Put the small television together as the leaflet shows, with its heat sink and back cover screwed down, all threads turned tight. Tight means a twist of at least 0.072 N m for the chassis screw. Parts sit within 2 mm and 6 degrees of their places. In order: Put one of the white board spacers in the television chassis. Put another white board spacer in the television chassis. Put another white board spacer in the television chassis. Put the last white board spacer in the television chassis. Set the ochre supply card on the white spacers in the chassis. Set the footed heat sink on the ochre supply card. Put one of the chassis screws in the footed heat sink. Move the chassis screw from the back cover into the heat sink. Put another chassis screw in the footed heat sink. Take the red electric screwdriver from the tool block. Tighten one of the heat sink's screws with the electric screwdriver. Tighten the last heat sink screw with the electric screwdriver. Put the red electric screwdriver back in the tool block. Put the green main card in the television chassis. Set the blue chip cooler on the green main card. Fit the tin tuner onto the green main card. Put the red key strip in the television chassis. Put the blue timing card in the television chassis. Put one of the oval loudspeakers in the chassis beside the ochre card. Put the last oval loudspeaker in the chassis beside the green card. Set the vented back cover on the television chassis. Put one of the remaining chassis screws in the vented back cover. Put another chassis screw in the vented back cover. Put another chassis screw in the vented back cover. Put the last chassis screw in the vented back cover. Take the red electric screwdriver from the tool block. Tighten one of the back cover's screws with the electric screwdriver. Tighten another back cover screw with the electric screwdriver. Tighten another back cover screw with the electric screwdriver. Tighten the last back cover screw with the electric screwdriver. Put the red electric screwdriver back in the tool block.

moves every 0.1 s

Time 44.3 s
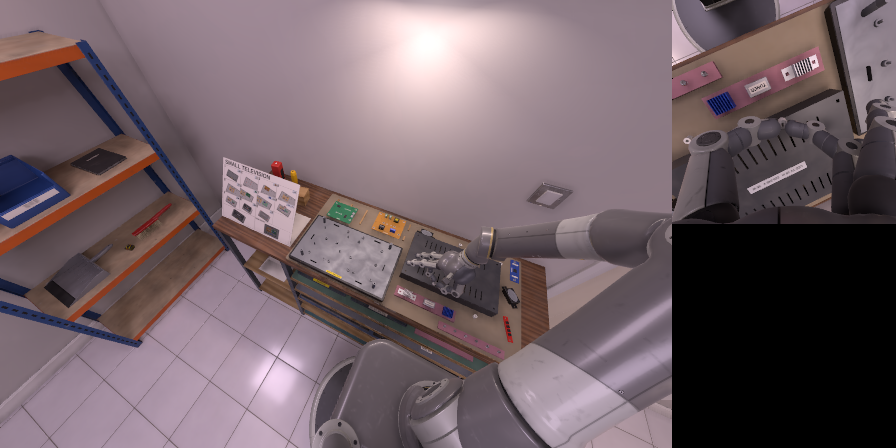C552 R588697338477597502444485582005t500483658i530611668m500511660r470611668e603549278 E528552

R451500535500517500500
R451500535501517500500
R451500536501517500500
R451499536501518501500
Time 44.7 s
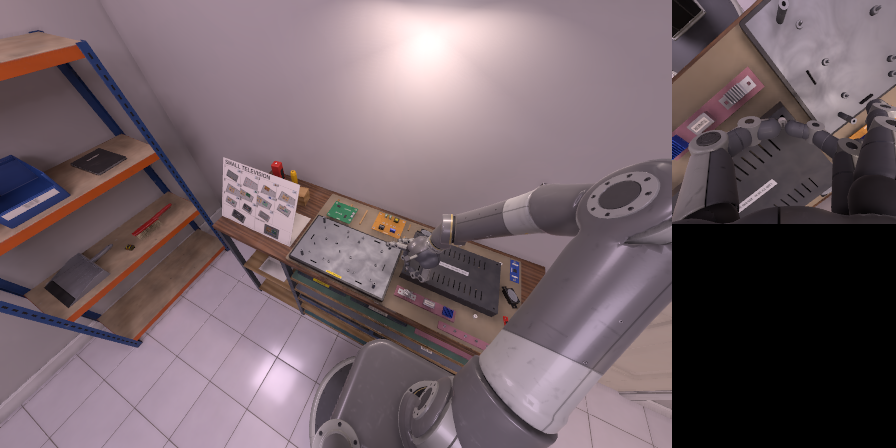C552 R569697352479597507465485592005t500483658i530611668m500511660r470611668e589548291 E528552

R451499536501518501500
R451499536501517500500
R451500535500517500500
R451500536500517500500
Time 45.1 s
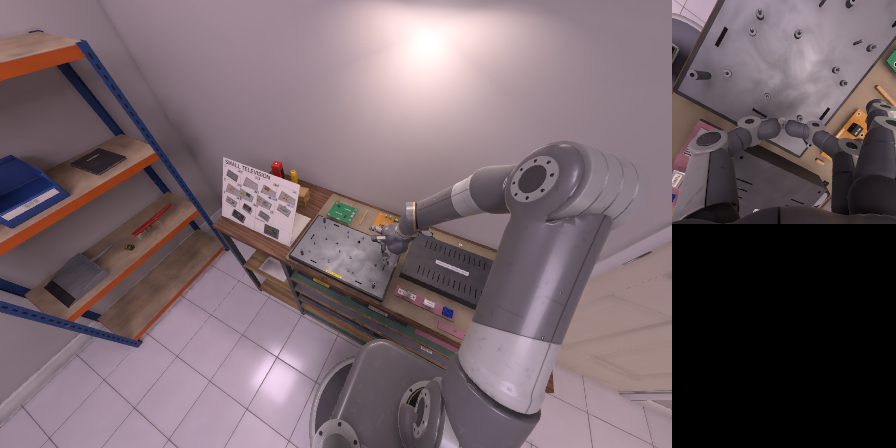C552 R544697370481597513494485599005t500483658i530611668m500511660r470611668e572549303 E528552

R451500536501517500500
R451499535501516500500
R451499535501516500500
R450500536501515500500
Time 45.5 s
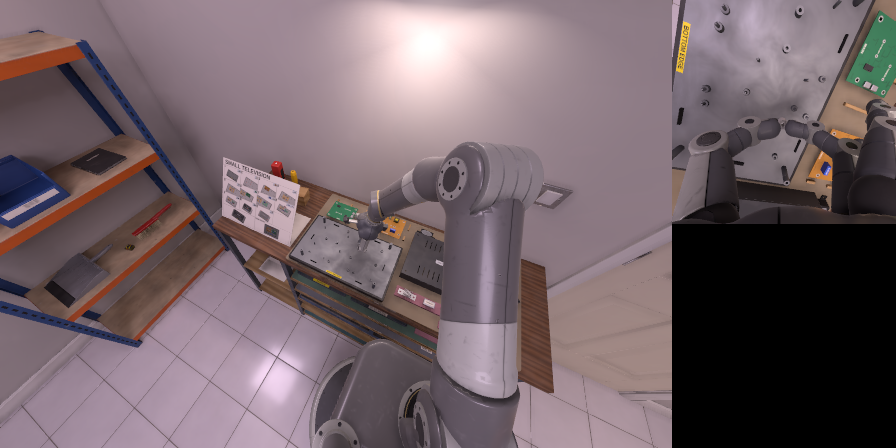C552 R523697387485597518519485597005t500483658i530611668m500511660r470611668e551553312 E528552

R450501536501514499500
R452503536501514499500
R454504534501512500500
R458506530501510500500
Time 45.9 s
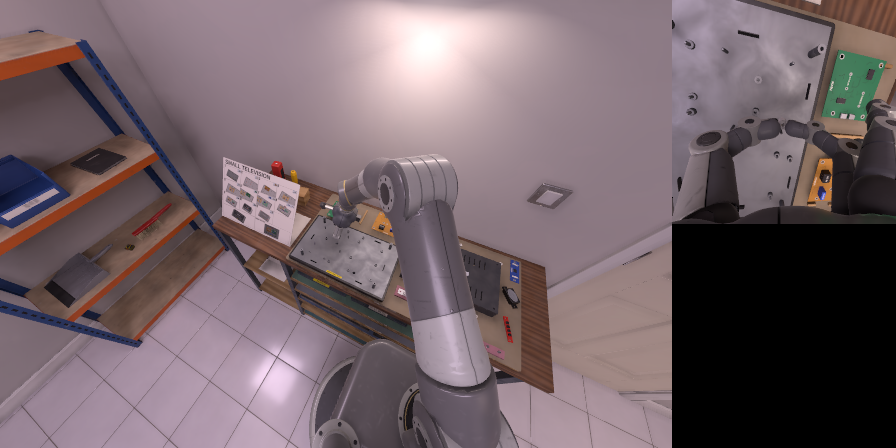C552 R502698402490597520538485591005t500483658i530611668m500511660r470611668e530562318 E528552

R465509526501509500500
R471511522501507500500
R477511518501505500500
R482509514501504500500
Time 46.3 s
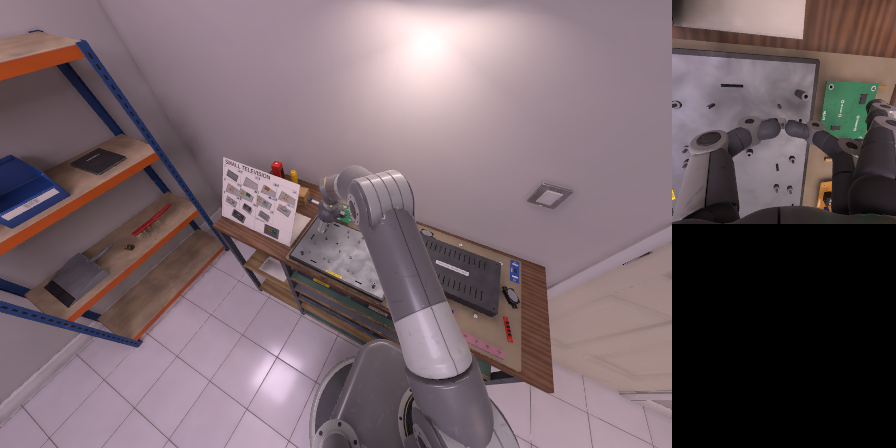C552 R489703412492597521547485587005t500483658i530611668m500511660r470611668e518574322 E528552

R489506508
R495503503501501500500
hold
R501499500
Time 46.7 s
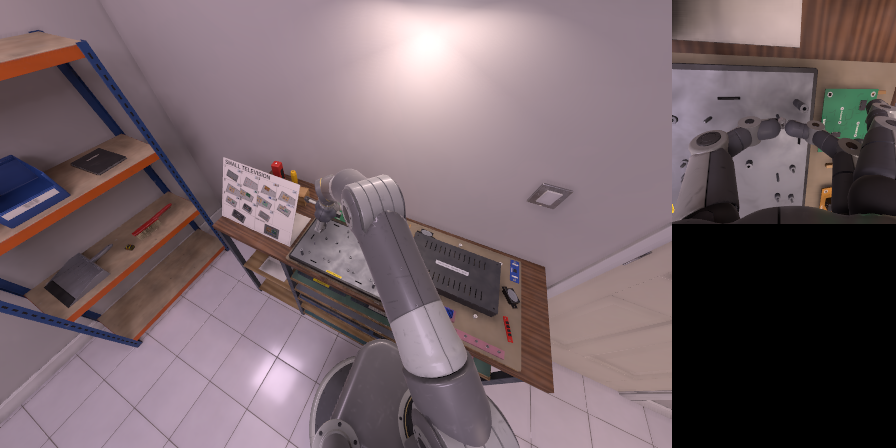C552 R487704413493597522549484586005t500483658i530611668m500511660r470611668e515578323 E528552

hold
hold
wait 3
R499503498
R499505497
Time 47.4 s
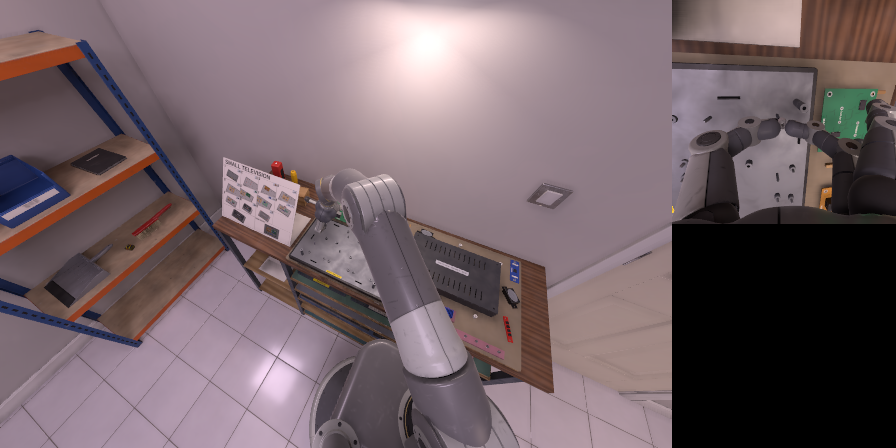C552 R487704413492597522549484586005t500483658i530611668m500511660r470611668e515577322 E528552

R499506498
R500506500
R500506500
R500506500
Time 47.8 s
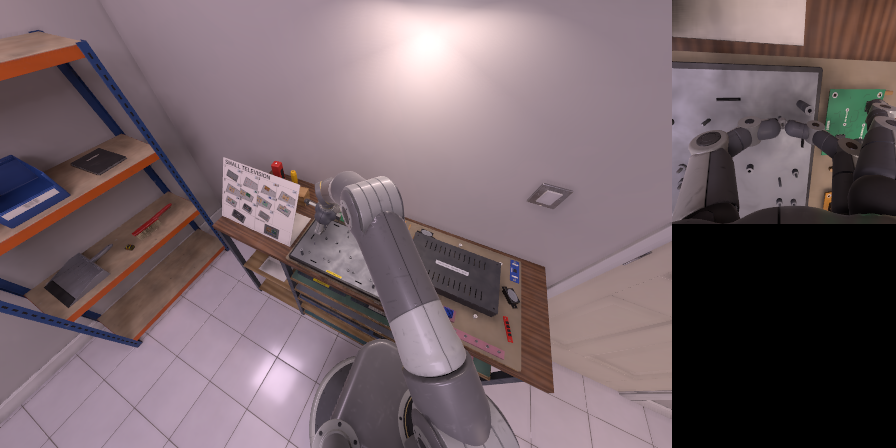C552 R487707413493597522549484586005t500483658i530611668m500511660r470611668e515579323 E528552

R500507499
R501508500
R500507500
R500506500
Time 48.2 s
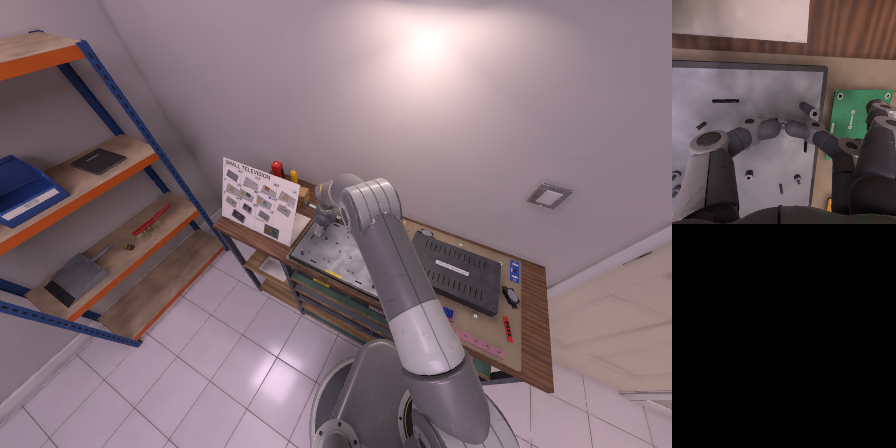C552 R487711412493597522549484586005t500483658i530611668m500511660r470611668e515581324 E528552

hold
hold
hold
Rt500501499m500498499
Rt500499500m500499500
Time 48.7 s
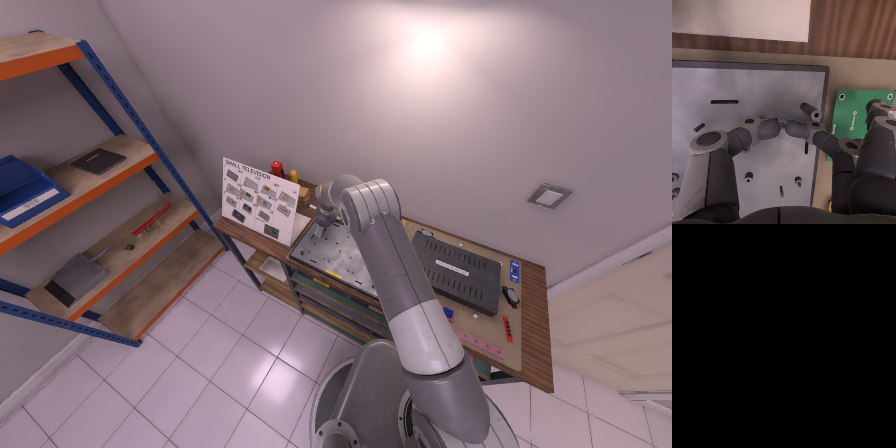C552 R487711413492597522549484586005t500483658i530611668m500511660r470611668e515581324 E528552

Rt500498500m500502500
Rt500497500m500503500
Rt500496500m500505500
Rt500498500i500505496m500506500r500505496
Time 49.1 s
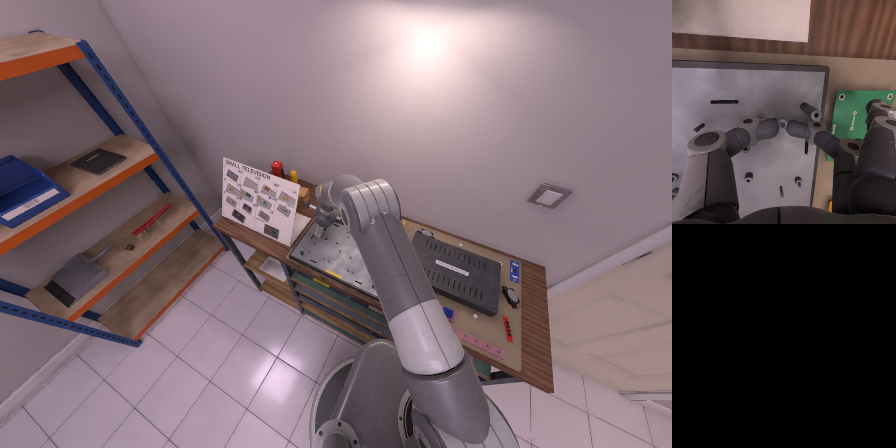C552 R487711413492597522549484586009t500481658i530611668m500514660r470611668e515581324 E528552

Ri500509493m500504500r500509493
Ri500511492r500511492
Ri500509493r500509493
hold
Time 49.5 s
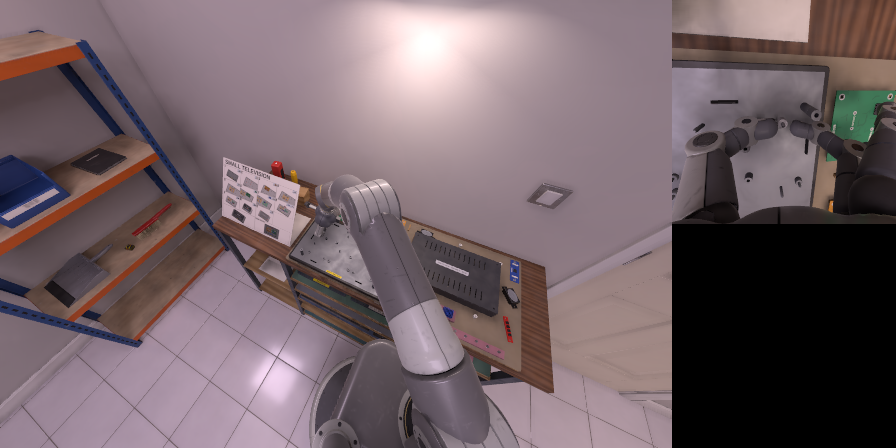C552 R487711413492597522549484586014t500480658i530622660m500518660r470622660e515581324 E528552

Ri500503497r500503497
hold
hold
R503488499t500498500m500502500
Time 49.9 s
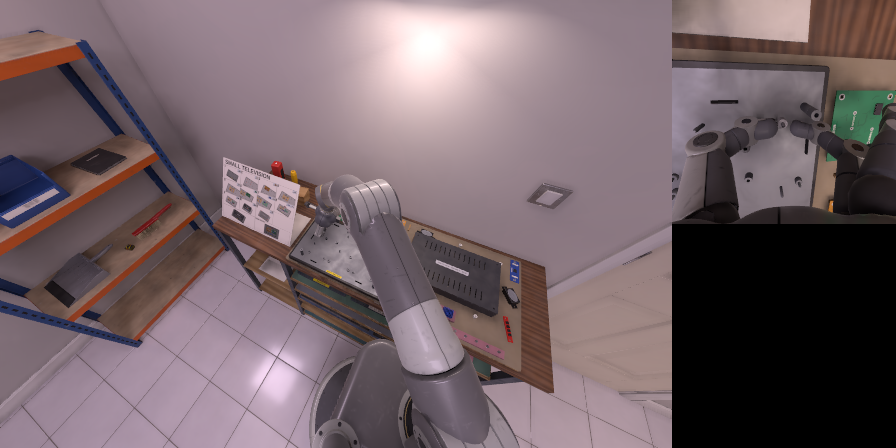C552 R487711413492597522549484586014t500480658i530624657m500518660r470624657e515581324 E528552

R508478499500501501500
R525478497500504501500
R542486493500507501500
R553490492500510501500
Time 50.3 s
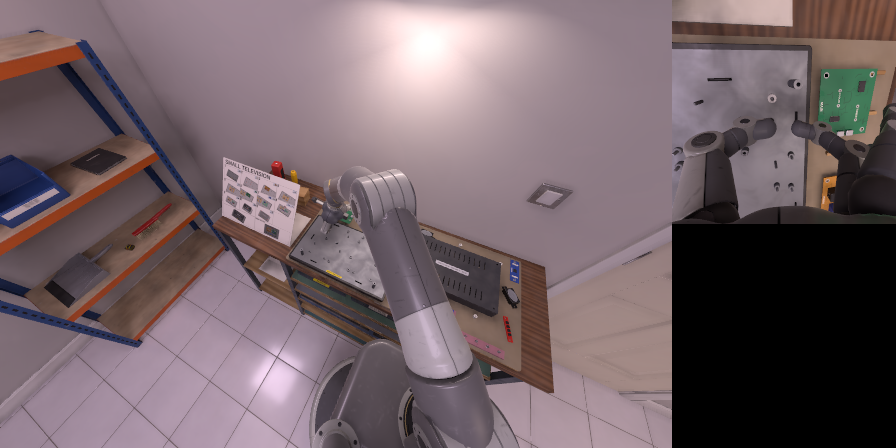C552 R497703411493597523554484583018t500478658i530625657m500519661r470625657e521572322 E528552

R559492492500512502500
R561494491500514502500
R561496491500515502500
R560497492500516502500
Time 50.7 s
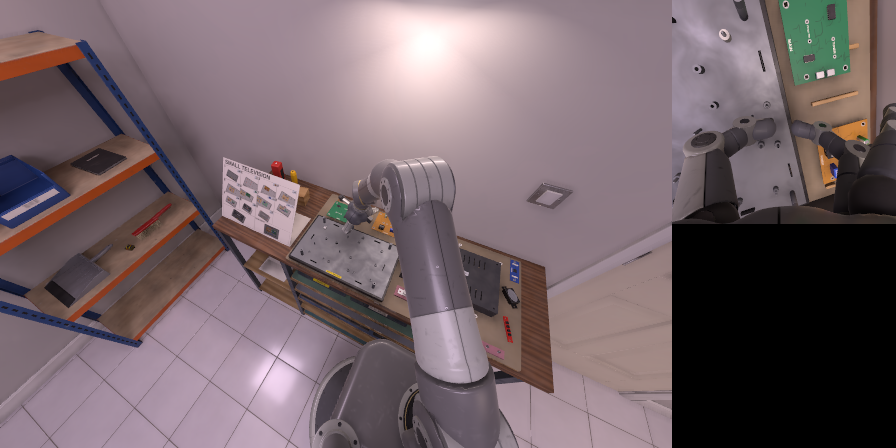C552 R523700407495597525570486570018t500478658i530625657m500520661r470625657e533564320 E528552

R561498492501517501500
R561499491501517501500
R560500491501517502500
R560500491501518502500
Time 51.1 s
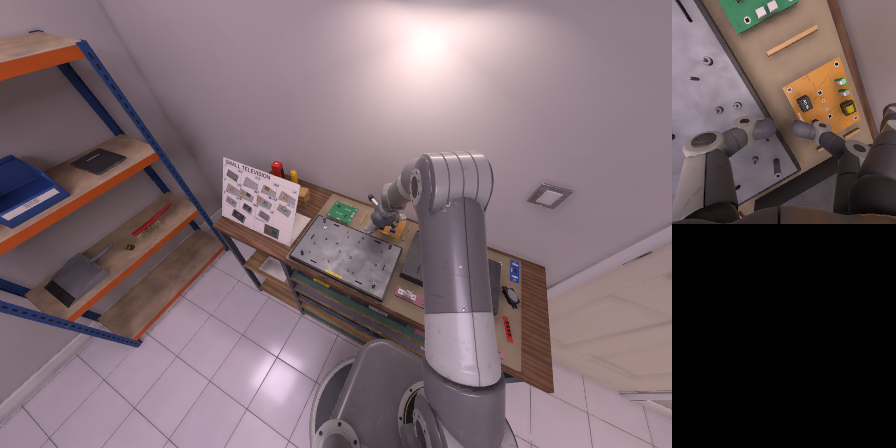C552 R551700403499596528586487549018t500478658i530625657m500520661r470625657e545560318 E528552

R560500491501518501500
R560500492502518501500
R560500491502518501500
R561500491502518501500
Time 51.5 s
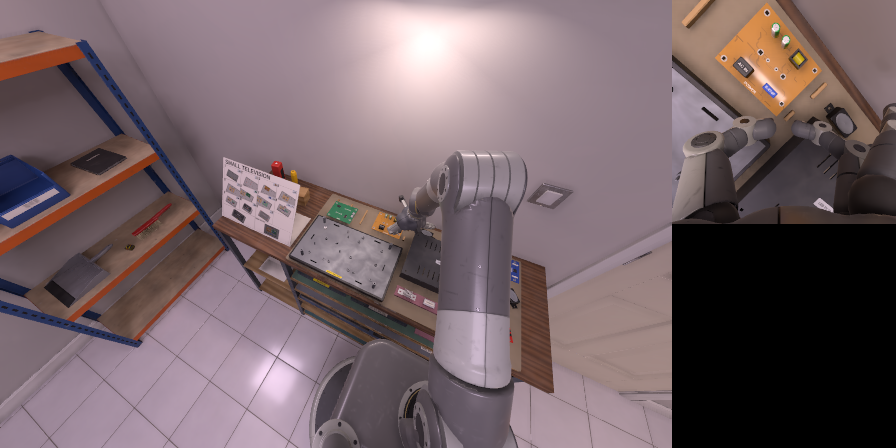C552 R578700399505595529597488522018t500478658i530625657m500520661r470625657e555559317 E528552

R560501492502517501500
R560503492502517500500e526505499
R560505492502517500500e526507500
R559508491502516500500e525511502
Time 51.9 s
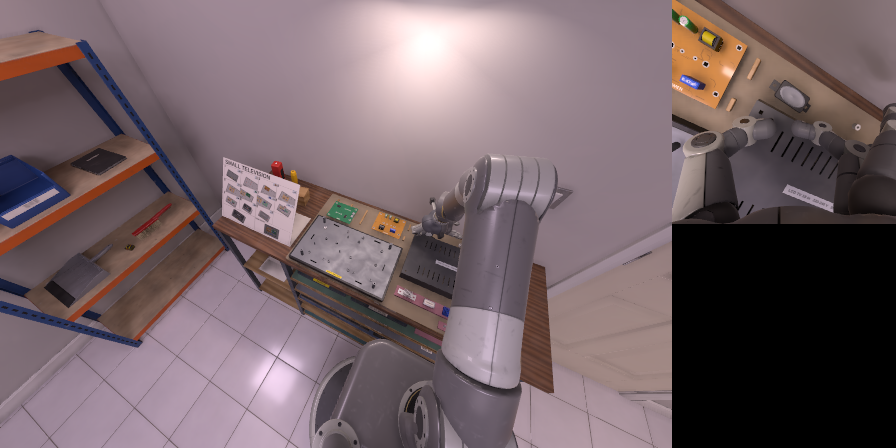C552 R605701395511595530599489496018t500478658i530625657m500520661r470625657e567562316 E528552

R558510492502515500500e524514502
R554512492502513500500e524516503
R550512493502511500500
R543513494502509499500
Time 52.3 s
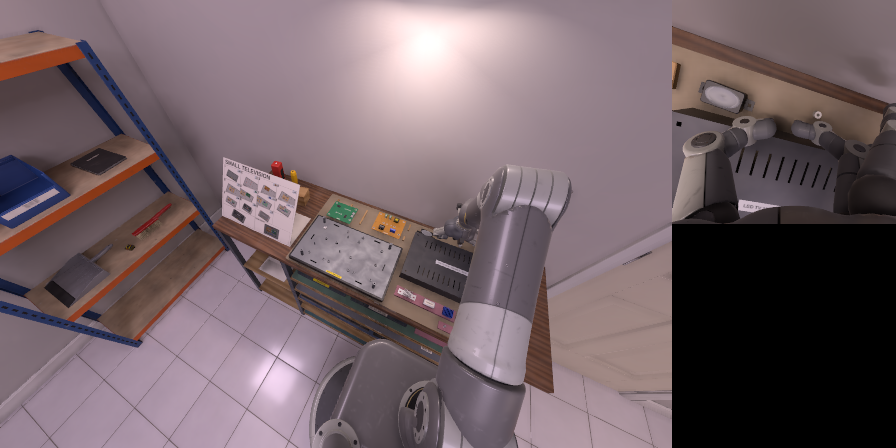C552 R629706391517594530596490475018t500478658i530625657m500520661r470625657e578568317 E528552

R535512495501507499500
R527509496501505500500
R521507497501504500500
R512504498
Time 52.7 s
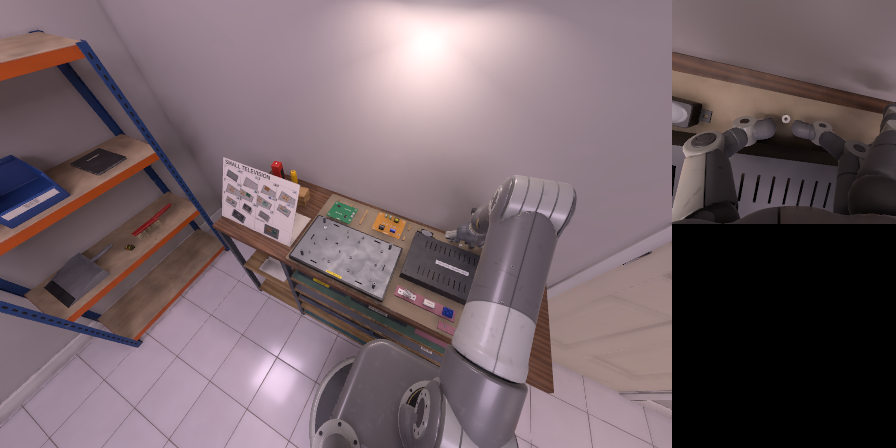C552 R642711390519594529594491467018t500478658i530625657m500520661r470625657e584574318 E528552

hold
hold
hold
hold
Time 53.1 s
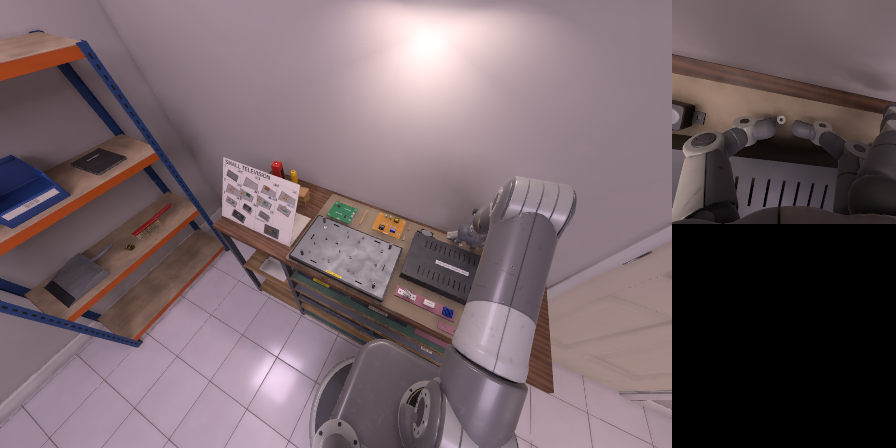C552 R643711389520594529594491467018t500478658i530625657m500520661r470625657e585575318 E528552

hold
R500500500
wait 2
R500505500
R501509501
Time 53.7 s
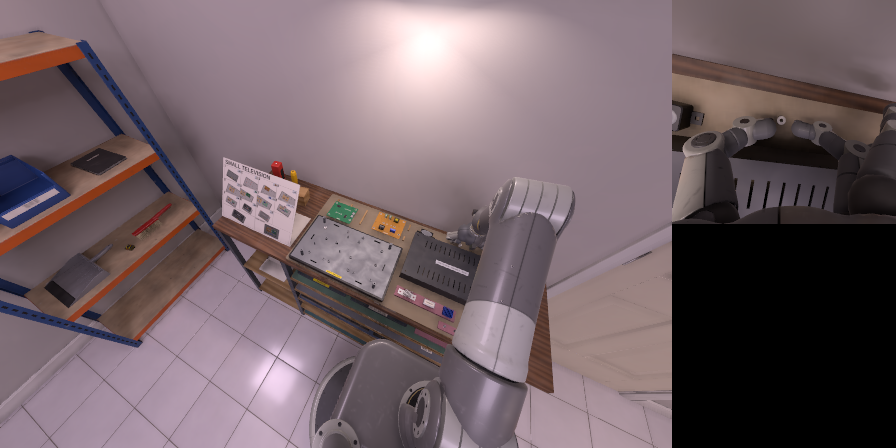C552 R643713389520594529594491467018t500478658i530625657m500520661r470625657e585575318 E528552

R501511501
R500510501
R499508500
R500505500
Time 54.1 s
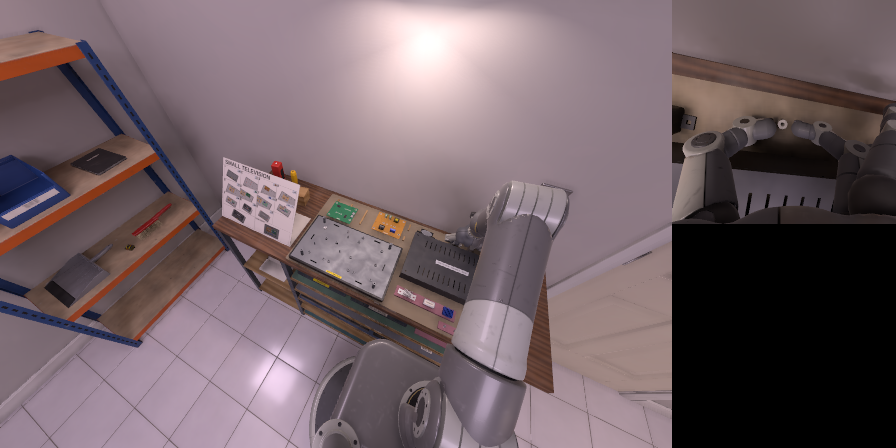C552 R643717390520594529594491467018t500478658i530625657m500520661r470625657e586578319 E528552

R500503499
hold
hold
hold
Rt500505500m500495500
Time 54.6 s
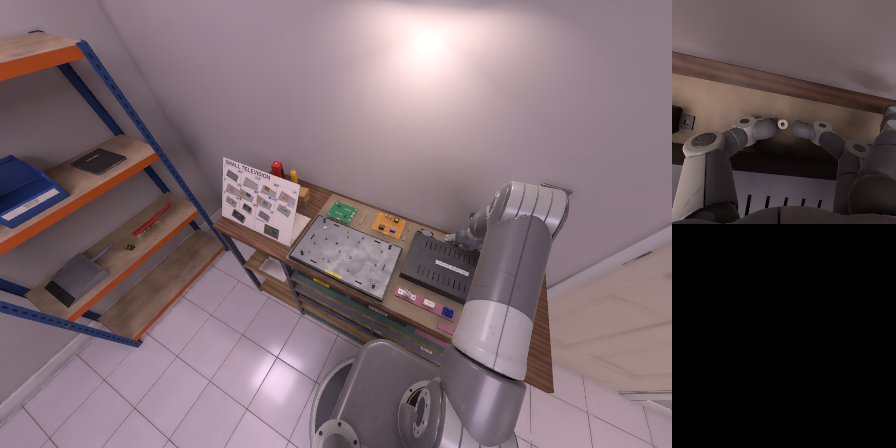C552 R643717390520594529594491467018t500478658i530625657m500520661r470625657e586579319 E528552

Rt500506500
Rm500494500
Rt500504500m500494500
Rt500504500m500494500
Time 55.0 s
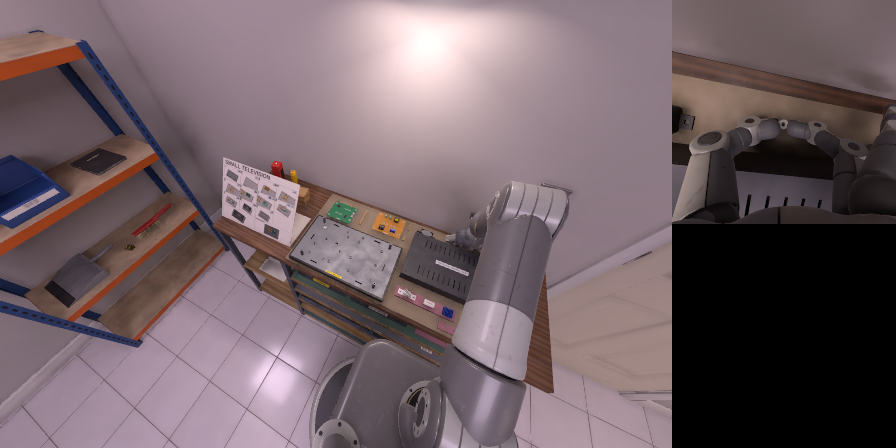C552 R643717390520594529594491467006t500484658i530625657m500513661r470625657e586579319 E528552

Rm500494500
Rt500500498i500499501m500498498r500499501
Rt500501498i500495505m500496497r500495505
Ri500493506r500493506
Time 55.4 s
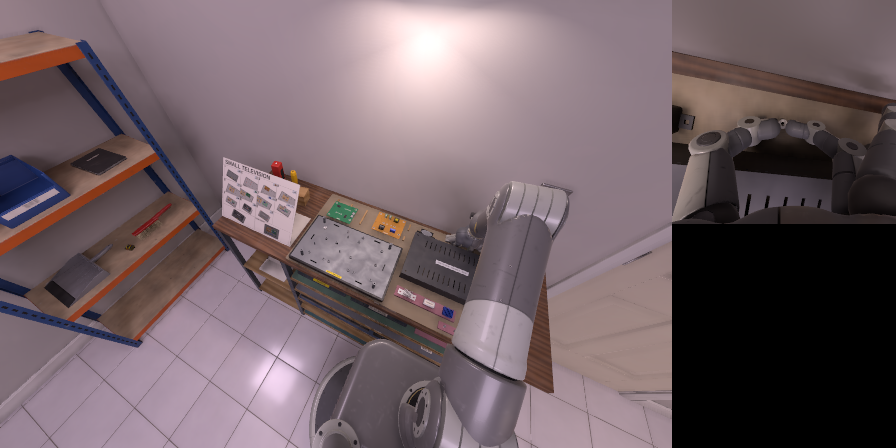C552 R643717390520594529594491467005t500483658i530624658m500512661r470624658e586579319 E528552

Ri500493506m500497498r500493506
hold
Ri500495504r500495504
hold
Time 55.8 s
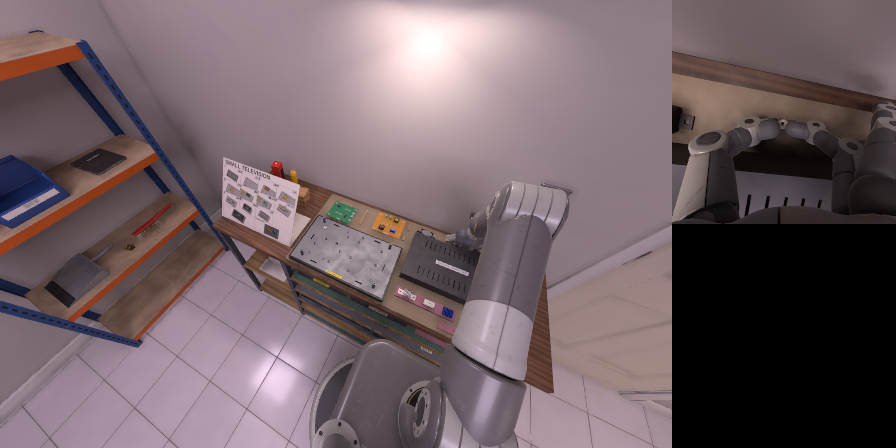C552 R643717390520594529594491467005t500483658i530617664m500512660r470617664e586579319 E528552

R500499500
R498493500
R495486501500499500500
R485481501500496500500
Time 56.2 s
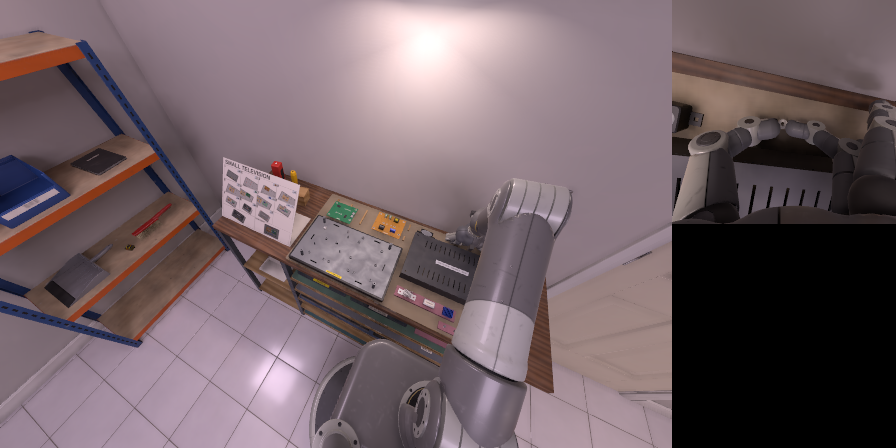C552 R642714390520594529594491467005t500483658i530614666m500512660r470614666e585576318 E528552

R475478502500493500500
R464475502500489500500
R457473502500486500500
R450476503500483500500
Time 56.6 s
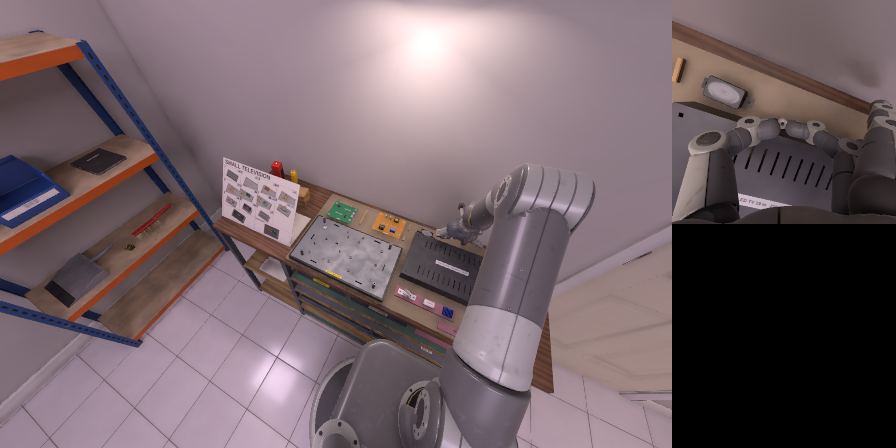C552 R624702391514593533598490486005t500483658i530614666m500512660r470614666e580565314 E528552

R446482503499481500500
R443488503499479500500
R442492504500478501500
R443495504500477501500
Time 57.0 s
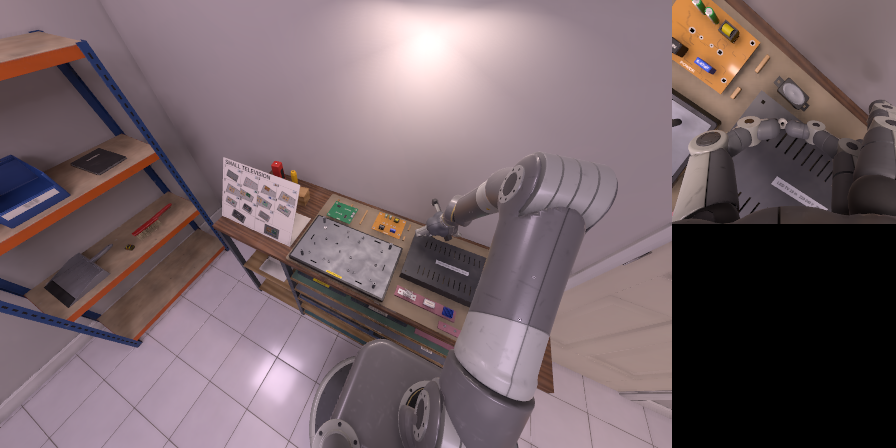C552 R599697393503593536598490518005t500483658i530614666m500512660r470614666e576557309 E528552

R443497504500477501500
R441499504499477501500
R442500504499476500500
R442500504500476501500
